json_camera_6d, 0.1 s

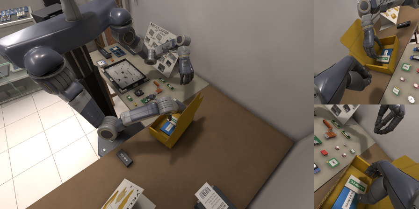R 100 57 855, 2 62 78, 62 -62 48, 63, tips 15 7 125, 21 85 126, 4 85 125, -13 85 122, -28 88 109. L 152 -133 898, 3 73 69, -11 -68 72, 0, tips 14 -40 124, 21 -49 125, 4 -50 125, -12 -51 122, -28 -53 109. Base. Camera 805, -2 -62 -78
{"right": {"position": [0.100, 0.057, 0.855], "rotation": [-0.782, -0.477, 0.402, 0.623, -0.619, 0.479], "gripper": 0.063, "thumb": [0.015, 0.007, 0.125], "index": [0.021, 0.085, 0.126], "middle": [0.004, 0.085, 0.125], "ring": [-0.013, 0.085, 0.122], "little": [-0.028, 0.088, 0.109]}, "left": {"position": [0.152, -0.133, 0.898], "rotation": [-0.993, 0.100, -0.058, -0.111, -0.680, 0.725], "gripper": 0.000, "thumb": [0.014, -0.040, 0.124], "index": [0.021, -0.049, 0.125], "middle": [0.004, -0.050, 0.125], "ring": [-0.012, -0.051, 0.122], "little": [-0.028, -0.053, 0.109]}, "base": [0.000, 0.000, 0.000]}

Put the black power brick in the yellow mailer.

{"right": {"position": [0.072, 0.061, 0.827], "rotation": [-0.777, -0.483, 0.405, 0.630, -0.613, 0.477], "gripper": 0.062, "thumb": [0.015, 0.008, 0.125], "index": [0.021, 0.085, 0.126], "middle": [0.004, 0.084, 0.125], "ring": [-0.013, 0.086, 0.122], "little": [-0.027, 0.087, 0.109]}, "left": {"position": [0.152, -0.133, 0.898], "rotation": [-0.993, 0.100, -0.058, -0.111, -0.680, 0.724], "gripper": 0.000, "thumb": [0.015, -0.044, 0.123], "index": [0.022, -0.051, 0.125], "middle": [0.004, -0.050, 0.124], "ring": [-0.013, -0.051, 0.122], "little": [-0.028, -0.053, 0.109]}, "base": [0.000, 0.000, 0.000]}
